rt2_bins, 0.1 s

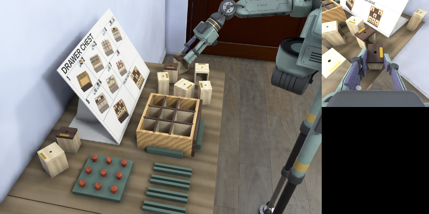R 639 -47 70, 39 69 -61, 87 -49 0, 39. Base. Camera 211 954 720, 36 -67 -65, -88 -48 0

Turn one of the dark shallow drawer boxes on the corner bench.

0 128 128 128 128 128 128 191 128 128 128
